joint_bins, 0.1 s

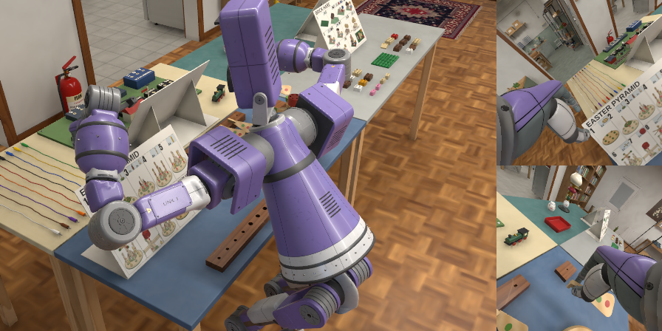R joints 139 72 -112 88 55 -80 88, 545 -534 195, 6 -4 -100, 38 -92 6, 0, tips 15 36 124, 16 55 125, 6 45 64, -10 42 56. L joints 41 91 34 123 94 -97 35, 383 358 389, 0 0 -100, -100 -4 0, 24, tips 15 -19 124, 15 -75 126, 6 -43 74, -10 -40 66. Torso joints 374. Base. Camera -684 946 1167, 54 -61 -58, -74 -67 0

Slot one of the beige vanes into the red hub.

136 143 135 146 127 117 118 0 128 128 128 128 128 128 128 128 128 128 128 128 128 128 128 128 128 128 128 64 128 128 128 128 128 128 128 128 128 128 128 128 128 128 128 128
